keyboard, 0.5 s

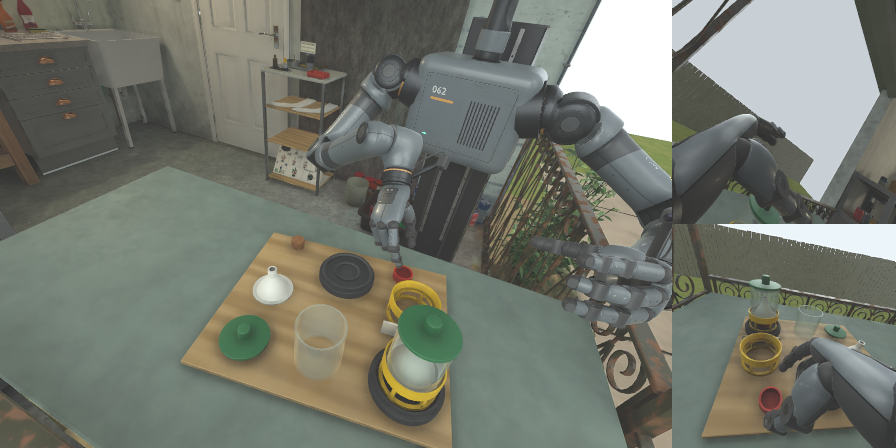R 179 409 474, 36 90 -23, -61 4 -79, 39, tips 17 8 124, 27 84 125, 6 44 75, -13 40 67. L 282 214 258, -95 1 31, 29 39 87, 96, tips 17 13 122, 29 -106 124, 6 -107 125, -18 -107 121. Camera 1286, 6 60 80, 100 -9 0

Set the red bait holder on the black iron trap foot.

R> f3 s1 i1 j1
